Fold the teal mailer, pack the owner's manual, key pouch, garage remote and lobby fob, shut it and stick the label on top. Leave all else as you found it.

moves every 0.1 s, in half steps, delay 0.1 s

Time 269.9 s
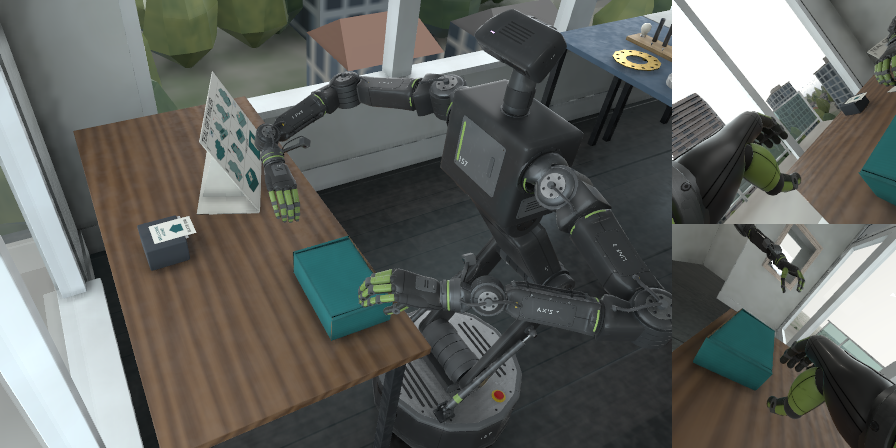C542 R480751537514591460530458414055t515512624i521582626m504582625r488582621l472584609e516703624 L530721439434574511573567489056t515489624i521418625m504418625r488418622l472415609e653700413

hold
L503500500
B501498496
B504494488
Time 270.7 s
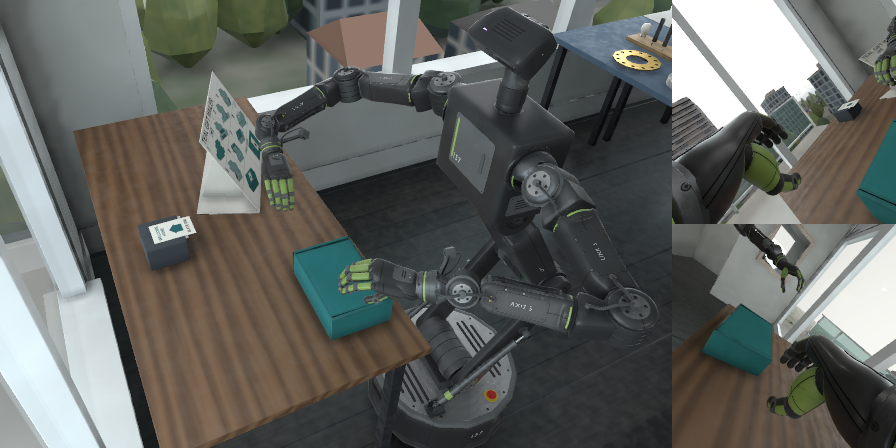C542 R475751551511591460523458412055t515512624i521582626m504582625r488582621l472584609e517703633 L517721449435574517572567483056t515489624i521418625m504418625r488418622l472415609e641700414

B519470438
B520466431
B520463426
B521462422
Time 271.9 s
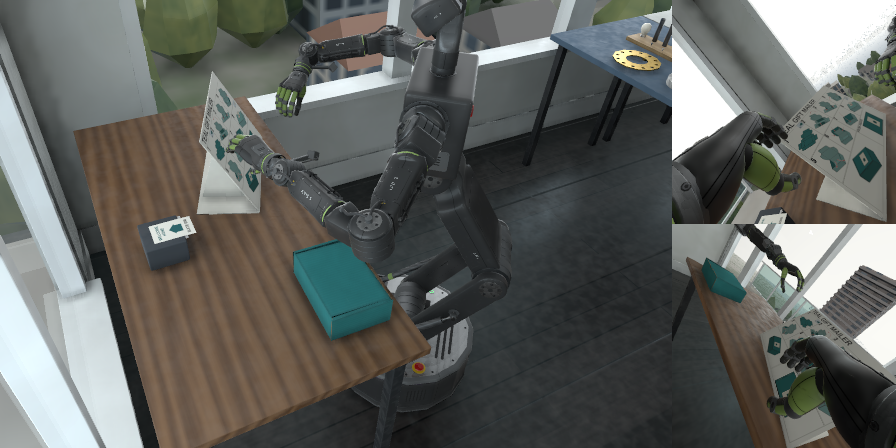C542 R474751672485591461466458416055t515512624i521582626m504582625r488582621l472584609e557703712 L448721565457574551548567443056t515489624i521418625m504418625r488418622l472415609e528699461

B511482463
B508487473
B505493484
hold
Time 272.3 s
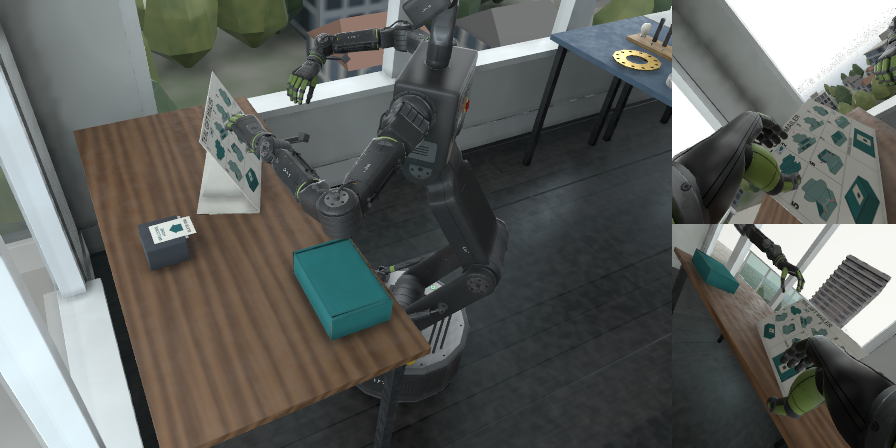C542 R482751691481591462458457420055t515512624i521582626m504582625r488582621l472584609e570703723 L444721587463574555542567438056t515489624i521418625m504418625r488418622l472415609e511699478

hold
hold
hold
hold
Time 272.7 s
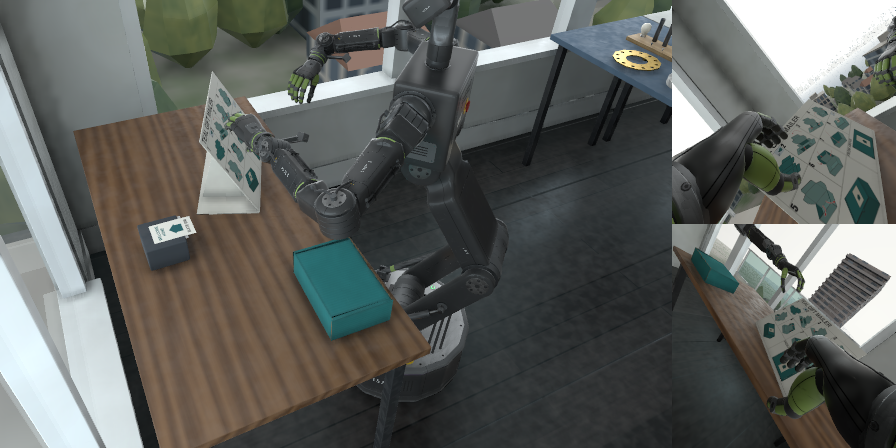C542 R482751691481591463458458420055t515512624i521582626m504582625r488582621l472584609e570703724 L444721587463574556542567439056t515489624i521418625m504418625r488418622l472415609e509699479

L499454496501490502500t500496500i500504500m500504500r500504500l500504500
L496410488502480503500t500488500i500512500m500512500r500512500l500513500
L496392481501474504500t500488500i500512500m500512500r500512500l500513500
L495396479501474504500t500489500i500511500m500511500r500511500l500511500
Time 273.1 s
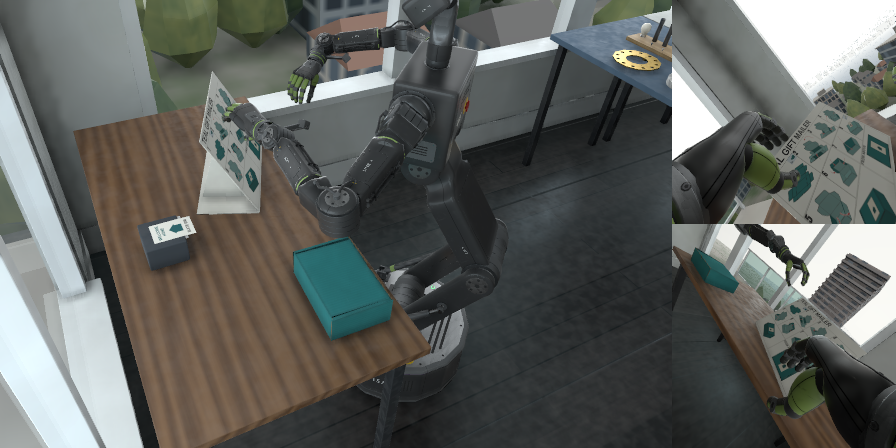C542 R482751691481591462458458420055t515512624i521582626m504582625r488582621l472584609e570703724 L443712586459574554545568442048t515485624i521422625m504422626r488422622l472421609e510698479

L487408472502474503500t500497500i500505500r500505500
L479426461502476503500t500497500i500503500r500503500
L469454441501476504500t500501500
L461478422501476504500t500496499i500503499m500502499
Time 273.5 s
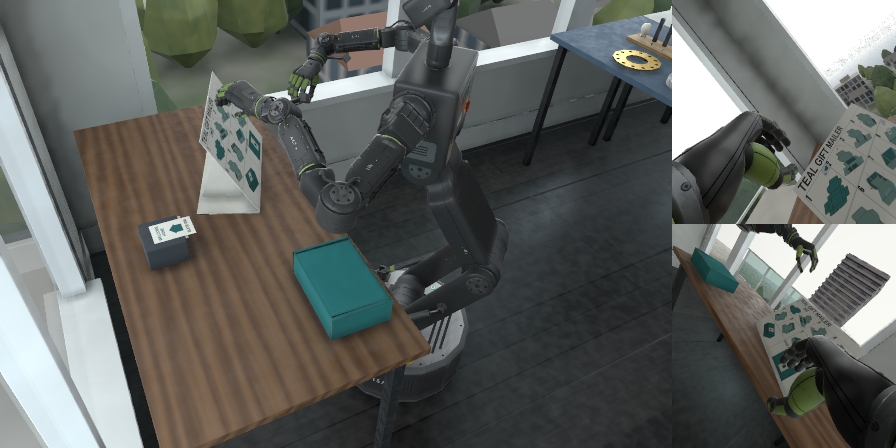C542 R482751691481591462458458420055t515512624i521582626m504582625r488582621l472584609e570703724 L439692578446572545554570453028t515475624i521433625m504433626r488433622l472431609e510695478

L455494411501474504500t500497500i500501500m500501500
L456500409501474504500t500496500i500502500m500501500
L458508415502476503500t501493499i500503500m500502500
L460520425502476503500t500501500i500499500m500499500
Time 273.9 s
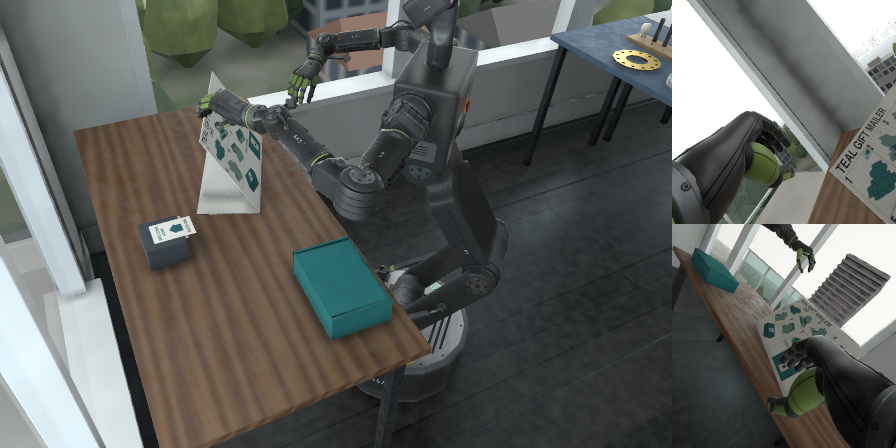C542 R482751691481591463458458420055t515512624i521582626m504582625r488582621l472584609e570703724 L429691559437570534560571465023t515472624i521435625m504434625r488433622l472431609e519680473

L473550450501474504500t500502500m500499500
L488580474501474504500
L497598490502476503500
L501602494501476504500
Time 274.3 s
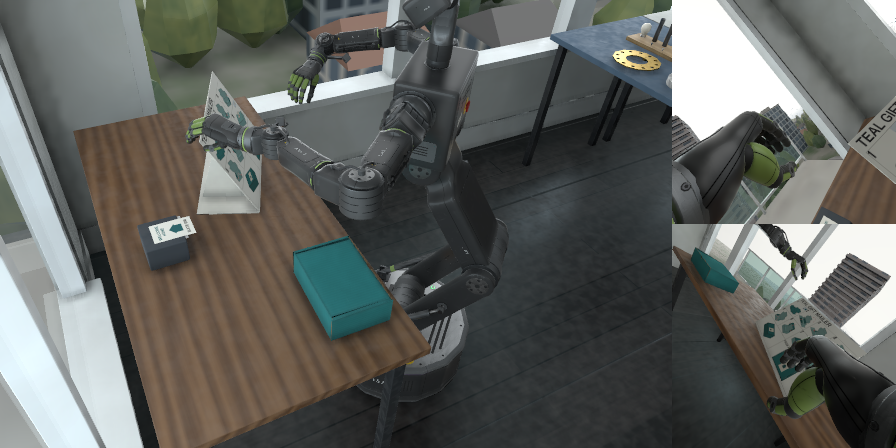C542 R482751691481591463458458420055t515512624i521582626m504582625r488582621l472584609e570703724 L423704549430568523564573477024t515472624i521434625m504434625r488433622l472431609e521680473

L501604494501474504500
L499602496501474504500
L498606494500476503500
L498606494500476503500
